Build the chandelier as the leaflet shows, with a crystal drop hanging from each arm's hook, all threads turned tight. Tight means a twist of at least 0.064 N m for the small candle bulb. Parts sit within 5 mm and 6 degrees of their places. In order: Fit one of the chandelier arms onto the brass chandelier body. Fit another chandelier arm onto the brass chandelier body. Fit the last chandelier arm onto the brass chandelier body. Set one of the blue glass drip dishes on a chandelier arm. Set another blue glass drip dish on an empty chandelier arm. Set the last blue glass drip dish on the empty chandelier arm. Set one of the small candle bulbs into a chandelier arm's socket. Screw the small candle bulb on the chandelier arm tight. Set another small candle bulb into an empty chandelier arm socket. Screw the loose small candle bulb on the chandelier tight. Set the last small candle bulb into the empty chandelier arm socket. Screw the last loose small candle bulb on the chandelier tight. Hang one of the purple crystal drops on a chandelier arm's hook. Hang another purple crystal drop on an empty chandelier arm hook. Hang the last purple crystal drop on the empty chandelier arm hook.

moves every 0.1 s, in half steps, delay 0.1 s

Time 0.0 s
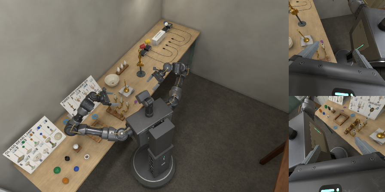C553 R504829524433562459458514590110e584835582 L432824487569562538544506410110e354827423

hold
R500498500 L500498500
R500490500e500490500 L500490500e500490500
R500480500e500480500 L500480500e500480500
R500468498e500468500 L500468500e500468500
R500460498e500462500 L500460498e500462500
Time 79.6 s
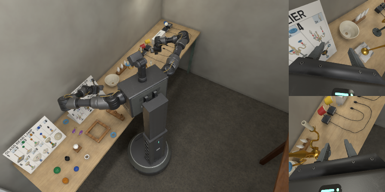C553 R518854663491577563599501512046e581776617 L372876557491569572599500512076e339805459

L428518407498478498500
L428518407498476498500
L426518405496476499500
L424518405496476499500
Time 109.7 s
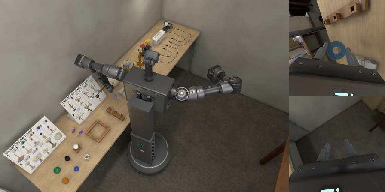C553 R664854554550577539560501420046e656776477 L416896545548576456474559576057e357786560

L511468566525528483500
L513470564523528483500
L514470562523528483500
L514468562524530485500
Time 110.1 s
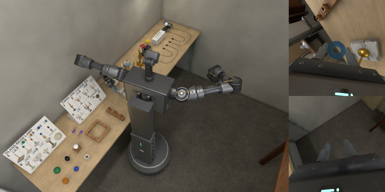C553 R664854554550577539560501420046e656776477 L418889559548578460497547588057e357784560

L514468562524530485500
L516468561524528485500
L516468559524528485500
L516468557526528485500
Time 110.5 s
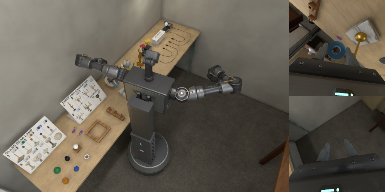C553 R664854554550577539560501420046e656776477 L421883571549579463521531593057e358785561

L517468553526528485500
L517468553526528485500
L519468553526528487500
L519468551526528487500
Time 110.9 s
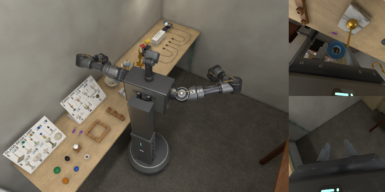C553 R664854554550577539560501420046e656776477 L425877582550580468541511590057e358786562

L519468551526528487500
L516470549524528487500
L512480532515518490500
hold
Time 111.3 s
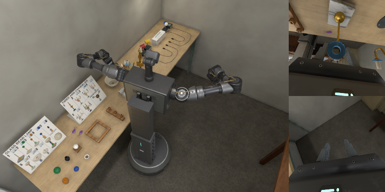C553 R664854554550577539560501420046e656776477 L428870593551581472559491581057e359788565

L500498500
hold
hold
L507488521511512495500
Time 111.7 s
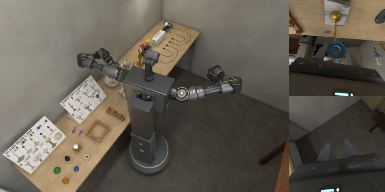C553 R664854554550577539560501420046e656776477 L429869594552581472561488579057e360788565

L516476543521522491500
L523470556526528489500
L523472556526528489500
L522472558528530488500
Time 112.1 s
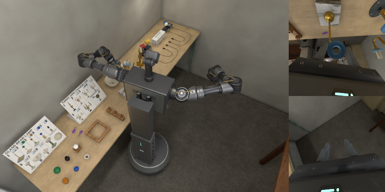C553 R664854554550577539560501420046e656776477 L431865601553581475569476569057e361790568

L522472558528530488500
L524474558528530490500
L526474558527528492500
L526476558527528492500
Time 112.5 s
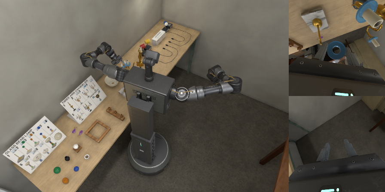C553 R664854554550577539560501420046e656776477 L436860612555581479578459547057e365796575

L528478560527528492500e529514538
L528480560528528490500
L530482561529528492500
L528484558529528492500e531502541
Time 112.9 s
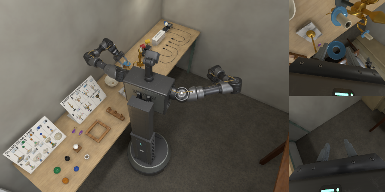C553 R664854554550577539560501420046e656776477 L442855626557581484582446519057e372800585

L530484561529528494500e533488539
L530486561529526494500e530480534
L532488561531526494500e530484532
L530490559531526494500e528484532
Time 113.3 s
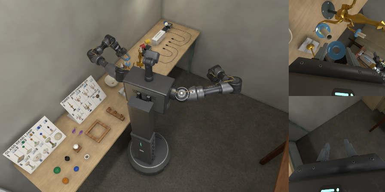C553 R664854554550577539560501420046e656776477 L448852637558581489581441494057e377798591

L531492557531526494500e530488530
L530494559531526496500e534492531
L531496557531526496500e532492531
L533496557531526496500e534496531
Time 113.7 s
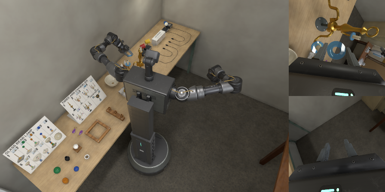C553 R664854554550577539560501420046e656776477 L455851650560580496574443464057e386795599

L533494557531526496500
L533498555531526496500
L531498557533526496500
L533498557533526496500
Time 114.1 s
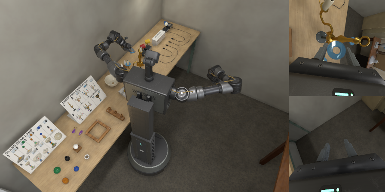C553 R664854554550577539560501420046e656776477 L461850660562579501565450442057e391795603

L533498555531526496500
L533496555531524496500
L531496553531524496500
L531496553531524496500
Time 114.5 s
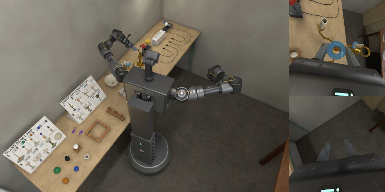C553 R664854554550577539560501420046e656776477 L467850671564576506551463422057e400794608

L530498548527522496500
L528498546525520497500
L524498544523518497500
L523496541523516497500
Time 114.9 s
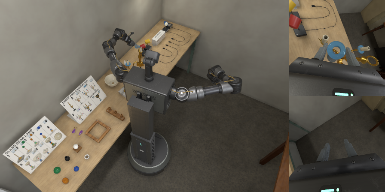C553 R664854554550577539560501420046e656776477 L473850681568573510536478409057e410793613

L523496537521516497500
L522498533518514498500
L518502531514512500500
L515510524512510500500
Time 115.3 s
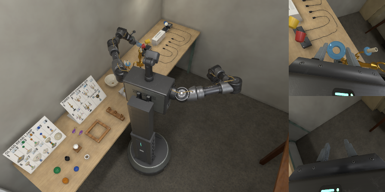C553 R664854554550577539560501420046e656776477 L479849690571570512524492403057e423792617

L512518518510508499500
L505526511
L501526504
L498522500
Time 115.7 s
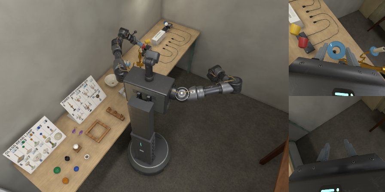C553 R664854554550577539560501420046e656776477 L481853693571569513520498402057e428794618

L500516498
hold
L500502500
hold
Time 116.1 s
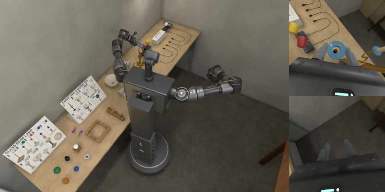C553 R664854554550577539560501420046e656776477 L481856693571569513520498402057e428796618

hold
hold
L500502498
L500506498
L500510500
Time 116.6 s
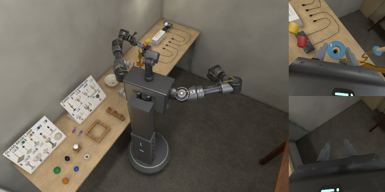C553 R664854554550577539560501420046e656776477 L481856693571569513520498402057e428796618

L502512502
L502512502
L502512500
L500512500
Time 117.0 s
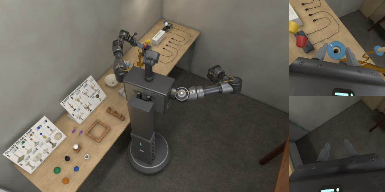C553 R664854554550577539560501420046e656776477 L481858693571569513520498402057e429797619

L500512498
L498512498
L498510500
L500510500
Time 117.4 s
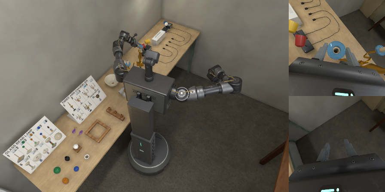C553 R664854554550577539560501420046e656776477 L481861693571569513520498402057e430799619

hold
hold
hold
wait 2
L498514500
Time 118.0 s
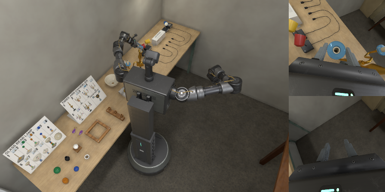C553 R664854554550577539560501420046e656776477 L481862693571569513520498402057e430800619

L498532498
L498548498498502500500
L498552500
L500548498
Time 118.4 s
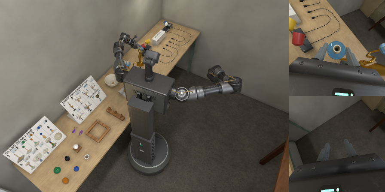C553 R664854554550577539560501420046e656776477 L481867693571569512519497402057e432803619

L500538498500500500519
L500518500
hold
hold
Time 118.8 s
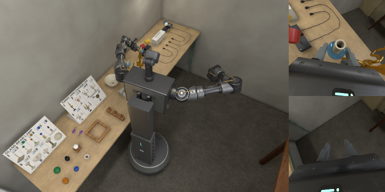C553 R664854554550577539560501420046e656776477 L481875693572569511519496402062e436808618

hold
L500500500
hold
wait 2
L486482496
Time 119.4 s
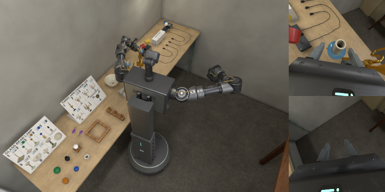C553 R664854554550577539560501420046e656776477 L481875693572569511519497402076e436808618

L469466494
L451456491500498502500
L439464486499498508495
L426500478495498520500
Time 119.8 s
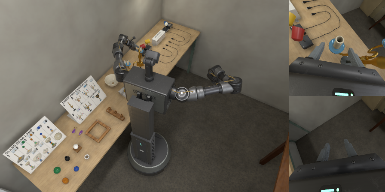C553 R664854554550577539560501420046e656776477 L472868691570570512520497402076e425802617

L413538470490498529500
L404562461489496537495
L399562456491494539500
L396556447493492539495
